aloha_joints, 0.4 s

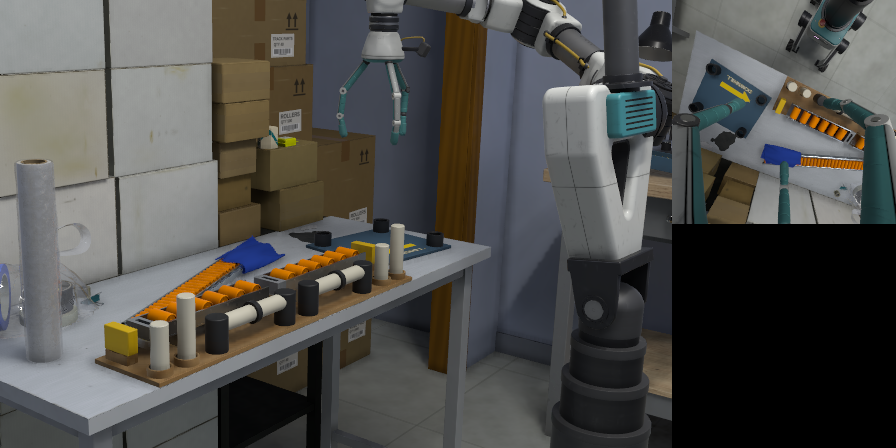R joints 123 30 -96 86 -69 98 146, 546 -58 1049, 0 0 -100, 0 100 0, 133, tips 0 -73 200, 63 37 200, -63 37 200. Torso joints 246. Base. Camera -586 1384 1307, 63 -74 -24, -75 -66 2
[2.152, 0.522, -1.680, 1.497, -1.196, 1.714, 2.551, 0.76, 0.000, -0.073, 0.200, 0.063, 0.037, 0.200, -0.063, 0.037, 0.200, 0.246, 0.000, 0.000, 0.000]

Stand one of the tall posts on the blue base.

[2.152, 0.522, -1.680, 1.497, -1.196, 1.714, 2.551, 0.58, 0.000, -0.055, 0.200, 0.048, 0.028, 0.200, -0.048, 0.027, 0.200, 0.246, 0.000, 0.000, 0.000]
